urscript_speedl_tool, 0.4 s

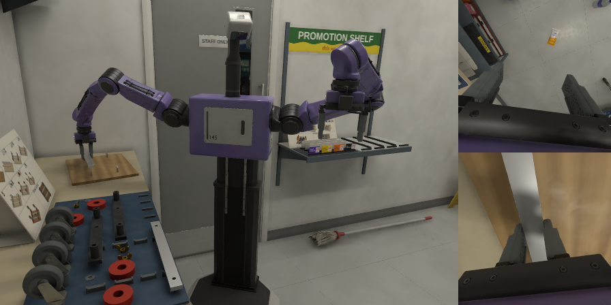R -711 472 1547, 0 100 0, 87 0 50, 30. L 313 192 869, 0 100 0, 98 0 -22, 94. Base. Camera 550, 0 27 96, 100 -2 0

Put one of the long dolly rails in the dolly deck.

speedl(in_tool([-0.002, -0.008, 0.039, 0.00, 0.00, 0.00]), a=5) # right
rq_move(254) # right
speedl(in_tool([0.000, 0.000, 0.000, 0.00, 0.00, 0.00]), a=5) # left
rq_move(0) # left
set_base([0.000, 0.000, 0.000])
